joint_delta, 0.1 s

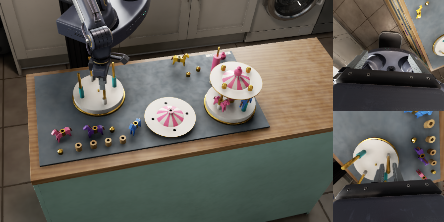R joints 65 12 21 99 -22 58 -55, 303 -526 152, -1 -1 -100, 35 -94 0, 22. L joints -54 9 -7 84 -13 102 46, 304 54 423, 0 0 -100, 0 -100 0, 110. Torso joints 583. Base. Camera 919 -1418 1276, -24 60 -76, 90 42 6

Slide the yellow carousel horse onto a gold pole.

B500500500
